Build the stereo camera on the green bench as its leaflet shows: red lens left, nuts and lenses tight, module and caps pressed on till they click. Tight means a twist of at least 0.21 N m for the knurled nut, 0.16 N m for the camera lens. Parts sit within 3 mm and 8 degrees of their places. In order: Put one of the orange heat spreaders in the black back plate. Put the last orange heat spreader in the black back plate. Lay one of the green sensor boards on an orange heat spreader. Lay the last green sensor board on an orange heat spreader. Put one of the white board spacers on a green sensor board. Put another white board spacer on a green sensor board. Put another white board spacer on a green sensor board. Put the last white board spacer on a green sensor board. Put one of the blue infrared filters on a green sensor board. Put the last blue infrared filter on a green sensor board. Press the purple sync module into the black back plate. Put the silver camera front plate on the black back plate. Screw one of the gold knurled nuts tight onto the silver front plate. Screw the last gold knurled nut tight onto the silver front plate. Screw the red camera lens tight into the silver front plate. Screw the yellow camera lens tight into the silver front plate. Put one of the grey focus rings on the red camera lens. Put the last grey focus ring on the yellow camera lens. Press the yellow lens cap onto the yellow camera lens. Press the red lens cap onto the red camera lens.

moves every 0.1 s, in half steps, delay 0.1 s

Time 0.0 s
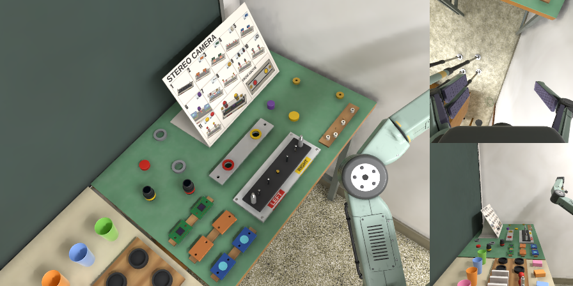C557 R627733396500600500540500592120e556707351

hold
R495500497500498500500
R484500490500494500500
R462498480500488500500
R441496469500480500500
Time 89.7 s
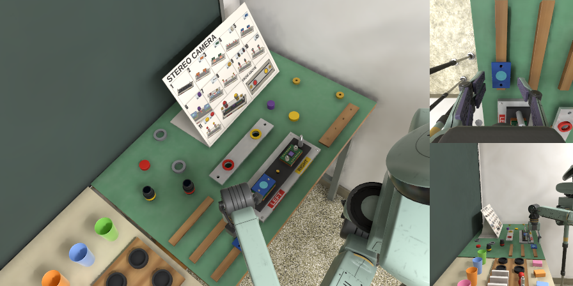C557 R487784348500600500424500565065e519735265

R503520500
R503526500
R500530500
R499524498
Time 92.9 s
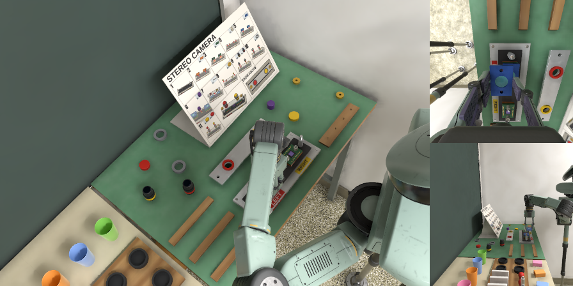C557 R509769385500600499424500565043e495717296

R553494589e453500617
R554498588e461506620
R549510582e470514613
R543522571e483510597
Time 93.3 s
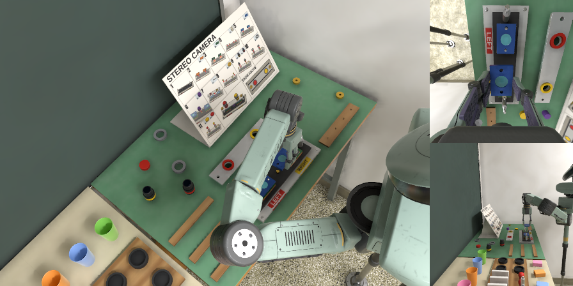C557 R521768404500600499424500564043e484716322

R531534552
R519540531
R507534515
R501522504
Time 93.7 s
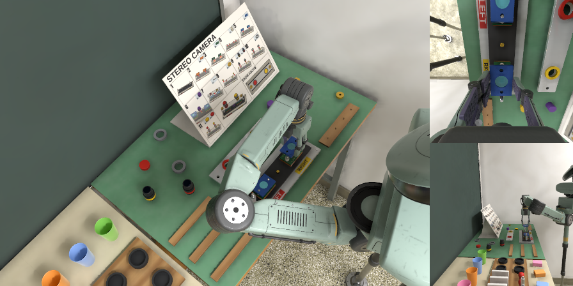C557 R528774416500600499424500564043e482718339

R498512501
R499506498
hold
R500502500
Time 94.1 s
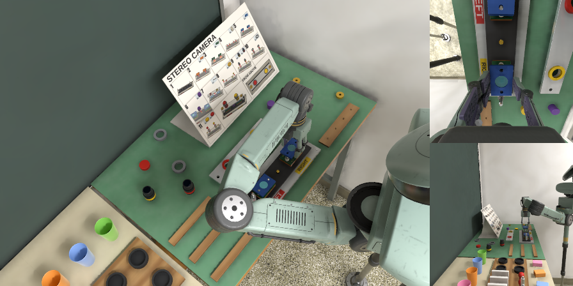C557 R528778417500600500424500565043e481719339

hold
hold
hold
R500506500
R500514500500502500500
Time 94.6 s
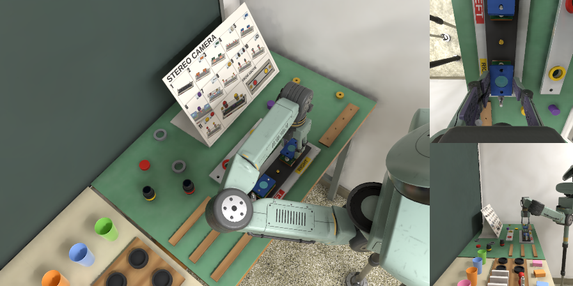C557 R528778417500600500424500565043e481719339

R500516500
R500512500
R502510499
R500512500
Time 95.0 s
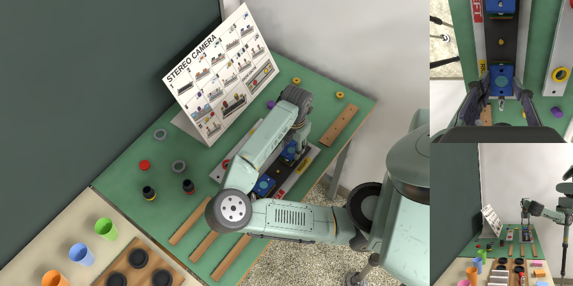C557 R528781417500600500424500565043e481720340

hold
R500502500
hold
hold
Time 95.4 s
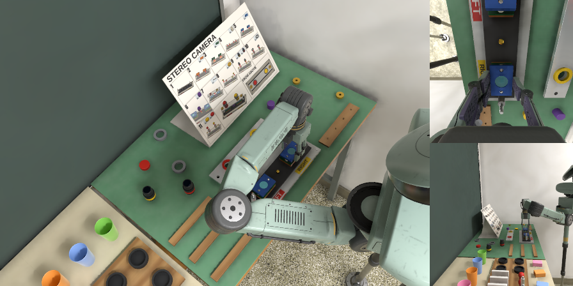C557 R528782417500600500424500565043e481721340

R500500500500500500514
R500500500500500500511
hold
hold
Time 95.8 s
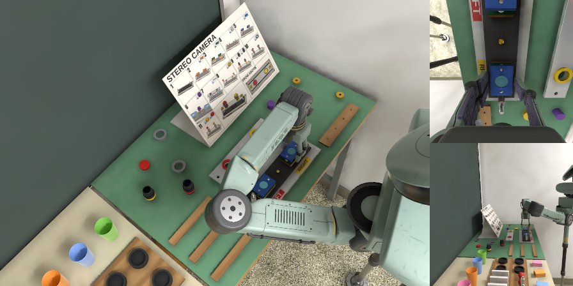C557 R528782417500600500424500565055e481721340

hold
hold
R500490500
R498476501
R497462508
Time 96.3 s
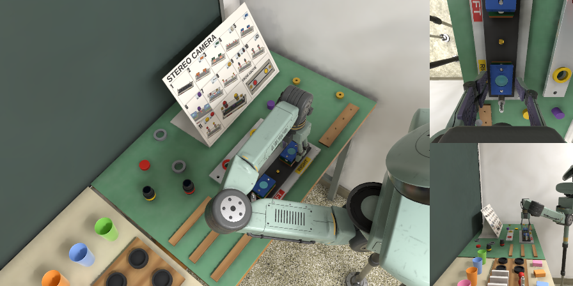C557 R528781417500600500424500565055e481721340

R496456520500500500496
R491460545e497510545
R488470569e496520569
R482486587e504512578
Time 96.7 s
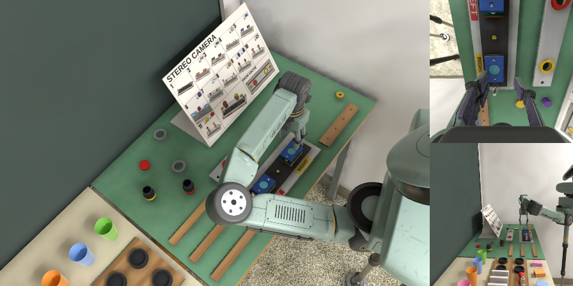C557 R526771426500600500424500565051e481721348

R481496595
R481502598
R479506602501498502500
R478510600
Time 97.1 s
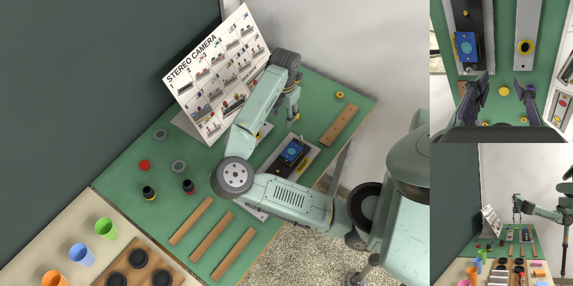C557 R522771445500600499424501565051e483721362

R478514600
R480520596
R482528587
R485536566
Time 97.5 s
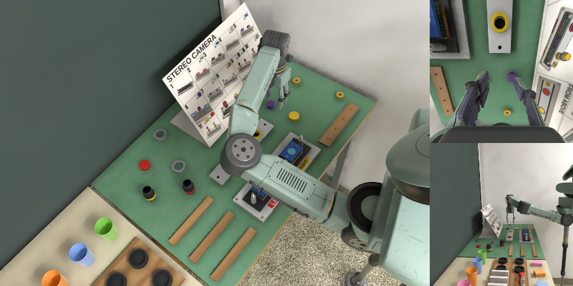C557 R518774466500600499424501565051e489724379

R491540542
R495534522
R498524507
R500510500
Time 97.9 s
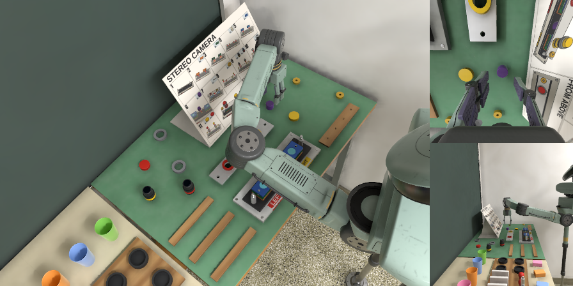C557 R516782474500600499424500564051e492728387

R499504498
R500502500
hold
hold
